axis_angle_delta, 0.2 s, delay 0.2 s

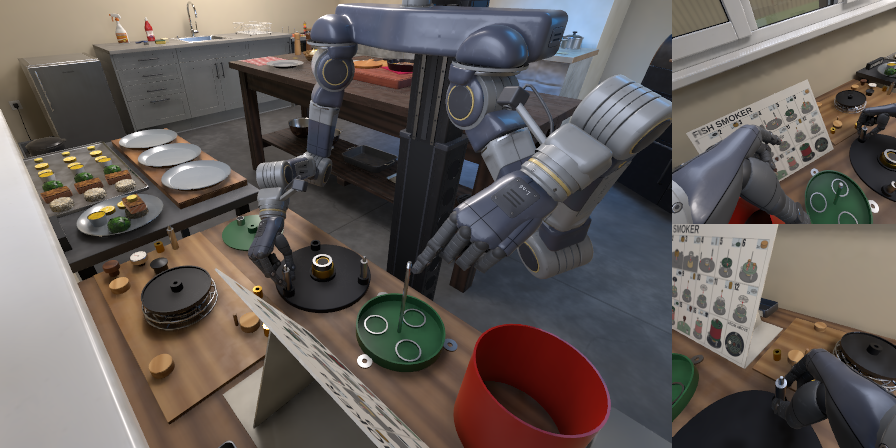R 442 36 56, -11 52 -84, 98 18 -2, 3, tips 15 34 124, 16 59 126, 6 45 63, -10 43 56, -22 42 50. L 371 352 282, -5 -37 -93, -99 13 0, 72, tips 15 12 123, 15 -106 124, 6 -44 75, -10 -40 66, -21 -39 60. Base. Camera 741 526 582, -56 -61 -56, -74 67 0

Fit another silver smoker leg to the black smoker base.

right position: 0.0 0.0 -0.4; gripper: 0.0; thumb: 0.1 1.3 -0.4; index: 0.2 -1.4 -0.5; middle: 0.0 0.0 0.0; ring: 0.0 -0.1 0.0; little: 0.1 0.0 0.0
left position: 0.0 0.0 0.0; gripper: 7.2; thumb: 0.0 0.0 0.0; index: 0.0 0.0 0.0; middle: 0.0 0.0 0.0; ring: 0.0 0.0 0.0; little: 0.0 -0.1 0.0
base: 0.0 0.0 0.0
